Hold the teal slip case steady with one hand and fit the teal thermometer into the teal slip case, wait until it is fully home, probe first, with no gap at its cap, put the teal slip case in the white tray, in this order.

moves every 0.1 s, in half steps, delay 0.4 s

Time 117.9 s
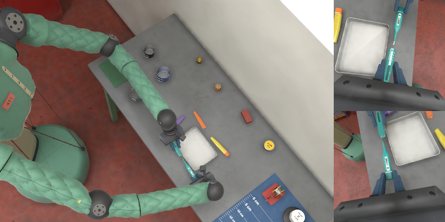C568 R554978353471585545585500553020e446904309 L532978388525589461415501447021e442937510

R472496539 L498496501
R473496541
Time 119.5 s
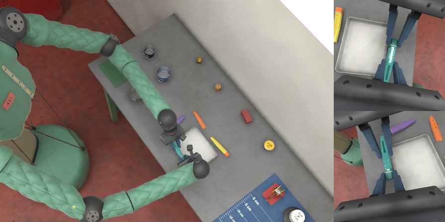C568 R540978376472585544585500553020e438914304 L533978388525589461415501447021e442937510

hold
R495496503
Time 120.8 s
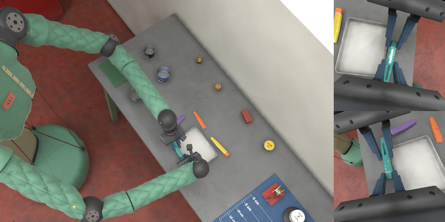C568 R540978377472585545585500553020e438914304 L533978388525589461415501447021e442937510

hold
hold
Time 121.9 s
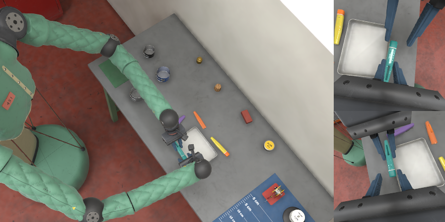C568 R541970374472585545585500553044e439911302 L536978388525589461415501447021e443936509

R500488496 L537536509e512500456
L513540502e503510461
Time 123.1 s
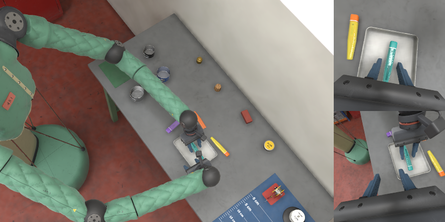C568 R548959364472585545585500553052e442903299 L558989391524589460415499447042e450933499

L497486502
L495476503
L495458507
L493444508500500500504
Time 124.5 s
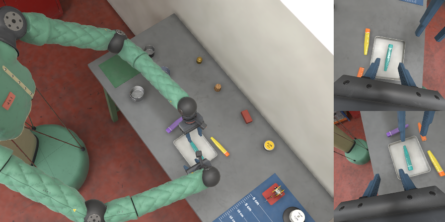C568 R548959364472585545585500553052e442903299 L554961397525589461415500447050e452926509

hold
hold
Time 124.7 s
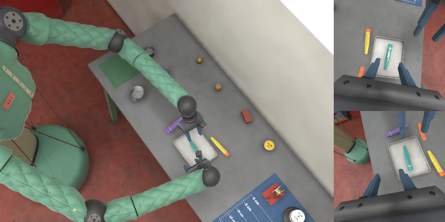C568 R548959364472585545585500553052e442903299 L554959398525589461415500447050e452926510

hold
hold
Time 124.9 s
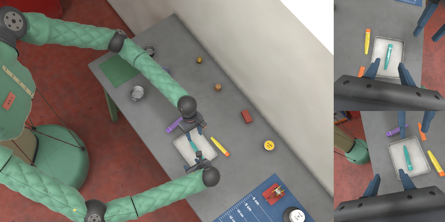C568 R548959364472585545585500553052e442903299 L554959398524589461415499447050e452925510

hold
hold
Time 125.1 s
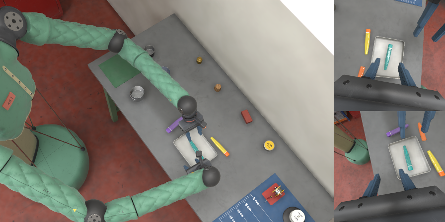C568 R548959364472585545585500553052e442903299 L554959398524589461415499447050e452925510

hold
hold
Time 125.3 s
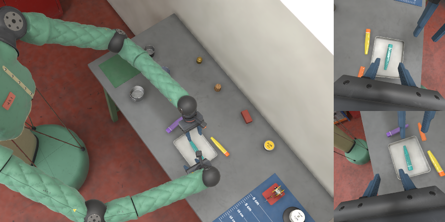C568 R548959364472585545585500553052e442903299 L554959398524589461415499447050e452925510

hold
hold
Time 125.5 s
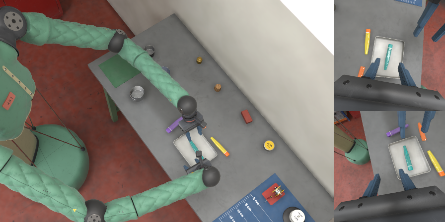C568 R548959364472585545585500553052e442903299 L554959398524589461415499447050e452925510

hold
hold
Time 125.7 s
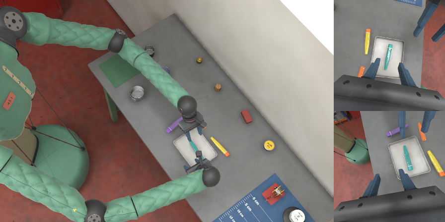C568 R548959364472585545585500553052e442903299 L554959398524589461415499447050e452925510

hold
hold
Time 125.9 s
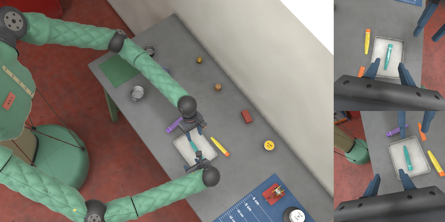C568 R548959364472585545585500553052e442903299 L554959398524589461415499447050e452925510

hold
hold
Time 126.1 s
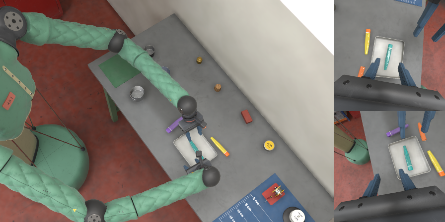C568 R548959364472585545585500553052e442903299 L554959398524589461415499447050e452925510

done
